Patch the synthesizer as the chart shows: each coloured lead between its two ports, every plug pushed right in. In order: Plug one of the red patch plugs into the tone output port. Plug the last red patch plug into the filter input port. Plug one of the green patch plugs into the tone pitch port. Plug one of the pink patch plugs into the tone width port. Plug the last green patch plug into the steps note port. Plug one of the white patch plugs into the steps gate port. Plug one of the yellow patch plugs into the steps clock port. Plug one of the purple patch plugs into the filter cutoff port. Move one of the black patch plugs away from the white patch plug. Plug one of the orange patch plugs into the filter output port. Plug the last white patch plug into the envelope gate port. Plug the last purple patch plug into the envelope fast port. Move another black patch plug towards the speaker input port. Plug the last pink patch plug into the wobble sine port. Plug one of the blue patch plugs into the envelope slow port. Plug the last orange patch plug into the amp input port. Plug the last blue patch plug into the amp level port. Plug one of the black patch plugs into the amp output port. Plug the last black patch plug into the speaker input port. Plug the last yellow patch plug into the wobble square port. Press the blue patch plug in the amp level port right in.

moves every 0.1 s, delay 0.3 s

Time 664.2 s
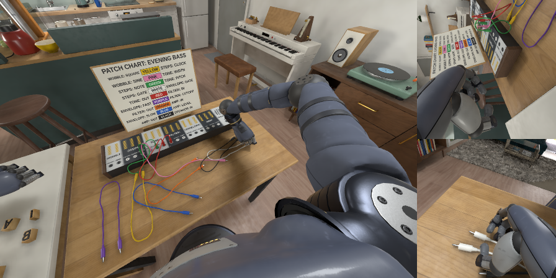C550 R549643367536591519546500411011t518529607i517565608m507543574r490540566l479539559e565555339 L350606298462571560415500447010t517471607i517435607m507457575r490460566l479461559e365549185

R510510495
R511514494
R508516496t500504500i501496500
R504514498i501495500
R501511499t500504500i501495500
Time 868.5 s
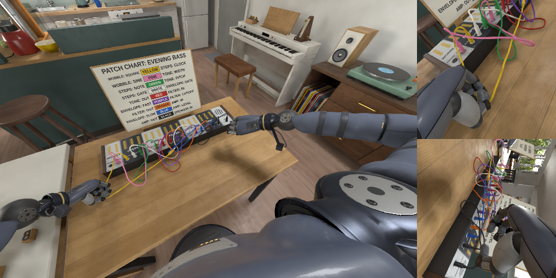C550 R520616361468560573409500459012t517527606i518566608m507543574r490540566l478539559e617555298 L394644295527596497487500401000t520445595i519451608m507455562r490457556l478458551e366578197

R477508492502496501500e489513512
R478509491502497501500
R477510492502497501500e490526506
R468514491503496501500e484533509
R459519491504494502500e476539513
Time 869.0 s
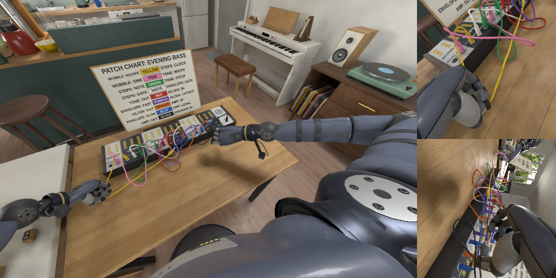C550 R504622355459556572413499451013t517527606i518566608m507543574r490540566l478539559e611563307 L394644295527596496487500401000t520445595i519451608m507455562r490457556l478458551e366578197

R456522495505492503500
R459521500505492503500
R469516503503495502500
R481511504502497501500
R491505503
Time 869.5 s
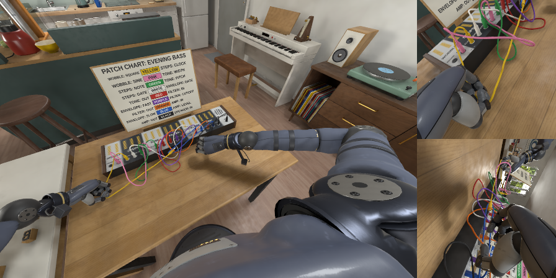C550 R484632352449549571419500442013t517527606i518566608m507543574r490540566l478539559e598580315 L394644295527596497487500401000t520445595i519451608m507455562r490457556l478458551e366578197

hold
hold
hold
hold
hold
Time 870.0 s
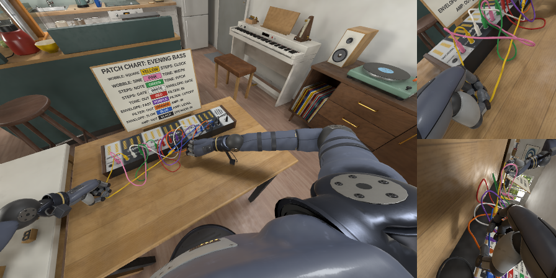C550 R476636353446547570421500439013t517527606i518566608m507543574r490540566l478539559e593583318 L394644295527596497487500401000t520445595i519451608m507455562r490457556l478458551e366578197

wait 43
R498502502
R495504506
R493506510
R491507511
R492506511
R493505509
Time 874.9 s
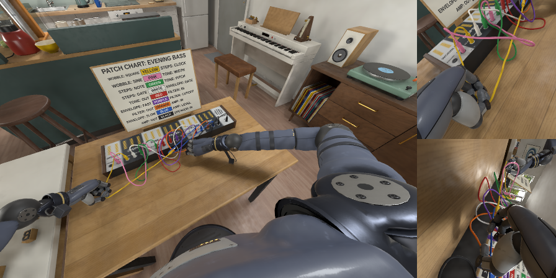C550 R474637356446547570421500439013t517527606i518566608m507543574r490540566l478539559e590582321 L394644295527596497487500401000t520445595i519451608m507455562r490457556l478458551e366578197

R495504506
R496503504
hold
hold
Rt500504500i500496500
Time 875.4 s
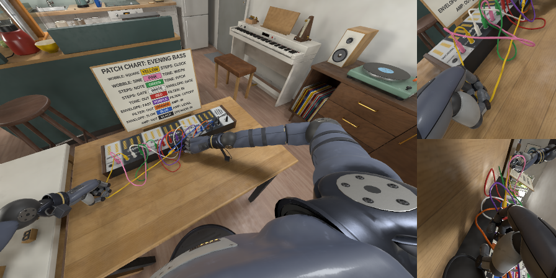C550 R471640360446547570421500439013t517527606i518566608m507543574r490540566l478539559e585581325 L394644295527596497487500401000t520445595i519451608m507455562r490457556l478458551e366578197

Ri500495500
R500500500t500504500i500495500
Rt500503500i501495500
Ri501495500
Rt500502500i501495500
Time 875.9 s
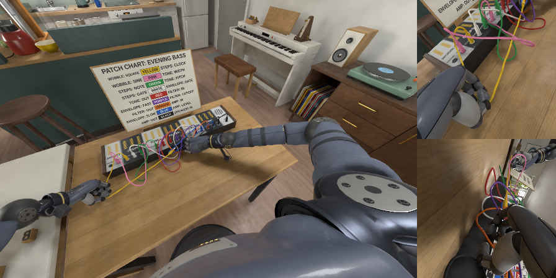C550 R471640360446547570421500439007t517531606i518562608m507543574r490540566l478539559e584581325 L394644295527596497487500401000t520445595i519451608m507455562r490457556l478458551e366578197

Rt500502500i500495500
Rt500503500i500495500
Rt500504500i500495500
Rt500504500i501495499
Rt500504500i501494498
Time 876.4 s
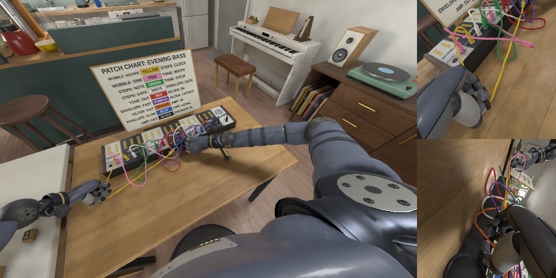C550 R471640360446547570421500439000t517534606i519555608m507543574r490540566l478539559e584581325 L394644295527596497487500401000t520445595i519451608m507455562r490457556l478458551e366578197

Rt501504500
Rt501503498
Rt502510494i502489493m500500498r500500498l501500498
Rt503516489i504484487m500500497r500500497
Rt503519488i504483486m500500497r500500497l501501497
Rm500500497r500500497
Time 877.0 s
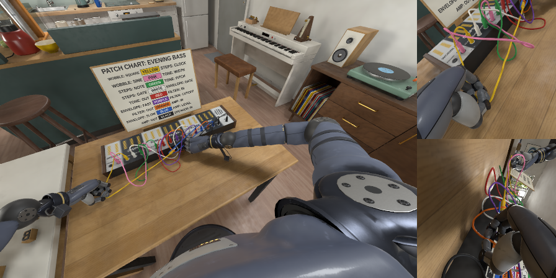C550 R471640360446547570421500439000t517537606i519551608m507543573r490540566l478539559e584581325 L394644295527596497487500401000t520445595i519451608m507455562r490457556l478458551e366578197

Rt502517490i503485489m500500497r500500497l501500498
Rm500500497r500500497l500500498
Rm500500497r500500497l500500498
Rm500500497l500500498
Rm500500497r500501497l500501498
Rm500500497l500501498
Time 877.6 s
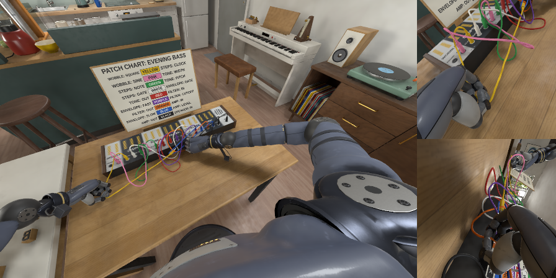C550 R471640360446547570421500439000t518539605i520549606m507544568r490540561l479540555e584581325 L394644295527596497487500401000t520445595i519451608m507455562r490457556l478458551e366578197

Rm500501498r500501498
Rr500501499l500501499
R503499498m500501499r500501499l500501499
R507498496r500501499
R511497495r500501499
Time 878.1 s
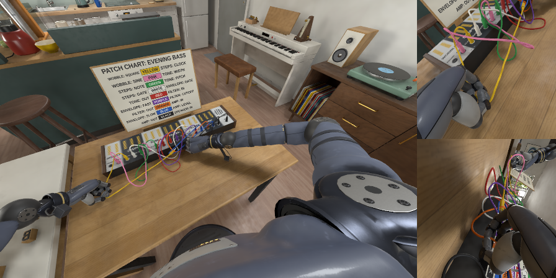C550 R471640360446547570421500439000t518539605i520549606m507544564r490541557l478541552e584581325 L394644295527596497487500401000t520445595i519451608m507455562r490457556l478458551e366578197

R513496495r499501499
R515496497
R515496499
R516497501r500501500
R516497502
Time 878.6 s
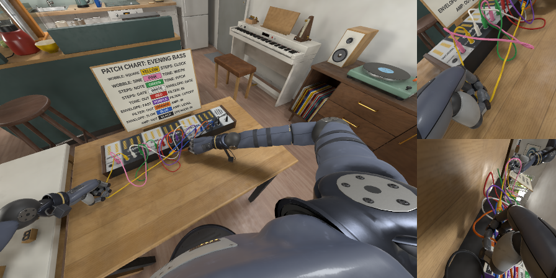C550 R477639358446547570421500439000t518539605i520549606m507545563r490542556l478542551e590578323 L394644295527596497487500401000t520445595i519451608m507455562r490457556l478458551e366578197

R515497504e508486499
R515498504
R514498505 Lt498510510i500502497
R512498506 Lt498511510i500500498
R512498505 Lm500500502r500501501l501501501
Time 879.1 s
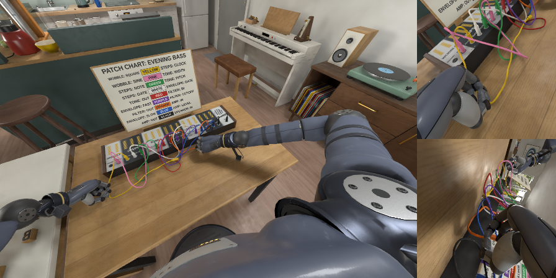C550 R486637359446547570421500439000t518539605i520549606m507545563r490543556l478542551e594570322 L394644295527596497487500401000t520445595i519452608m507455562r490457556l478458551e366578197

R512498505 Lt499510510i501501498m500501504r500501503l501501502
R510498505 Lm500501505r500501504l501501503
R507499504 Lm500501505r500501504l500501503
Li500501497m500500504r500501503l500501503
R501500500 Lt498510509r500501503l500501503
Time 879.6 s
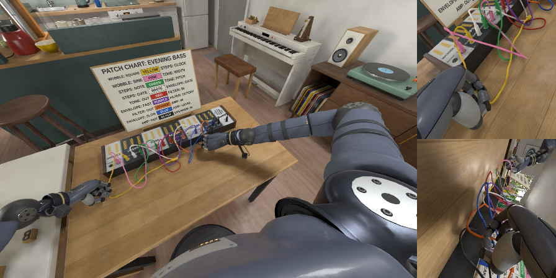C550 R492636362446547570421500439000t518539605i520549606m507545563r490543556l478542551e596564322 L394644295527596497487500401000t519447596i520449610m507456566r490458559l479459553e366578197

Lm500500502
Li500502497
hold
Li501502497
Lm499500500l501500499
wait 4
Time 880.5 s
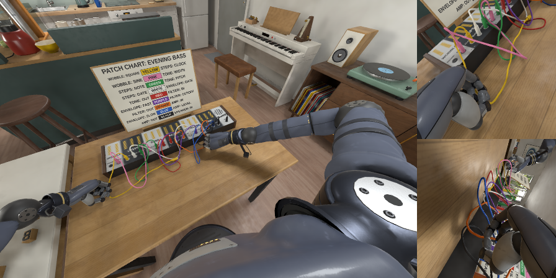C550 R493636363446547570421500439000t518539605i520549606m507545563r490543556l478542551e597564322 L394644295527596497487500401000t519447597i519449610m506456571r490459563l479461556e366578197

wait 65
L498502499500498500500
Rt501509496i501493494m500500502r500499502l500499501 L496504499500495500500
Rt500497500i499509500m499499506r500497504l501499503 L493507499500493500500
Rt499487502i498516501m499497509r500499506l501497506 L492509498500491500500
Rt499483502i497521502m500499508r500499504l501498507 L491509498500491500500
Rt499485502i497516501m500500506 L492508499500491500500
Rt500494500i499507500r500500502 L493507499500492500500t499507508i502509494r500500499
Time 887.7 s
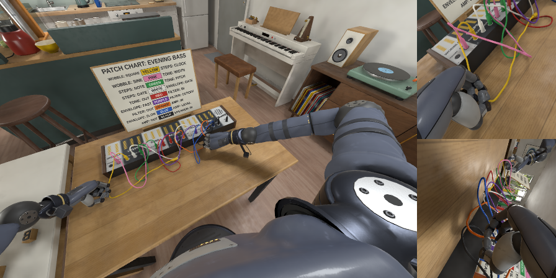C550 R493636363446547570421500439000t518539604i520554606m506544567r490541559l478541553e597564322 L392646295527596499496500400000t519447597i519449610m506456571r490459563l479461556e366578195

Ri499501500r500500502l500500501 L495505499500494500500t499504505i502511491m500500499
Rr500500502 L497503499t499510508i502504494m501500500r500500501l500500501
Ri500499500r500500502 Lt498520510i499488499m500500502r500500502l500500502
Lt497526510i498479498m500501503
Lt497528510i497483499m500500504r500500502l500500502
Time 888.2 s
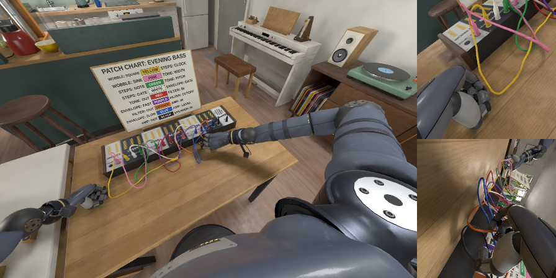C550 R493636363446547570421500439020t517523607i517571608m506543575r490541564l478539559e597564322 L388650294528596502510500400000t519448596i519451609m506457570r490459562l479461556e366578194

Rr500499501 Li498489499r500500502
Lm500499501
Ll500500501
hold
R501498498
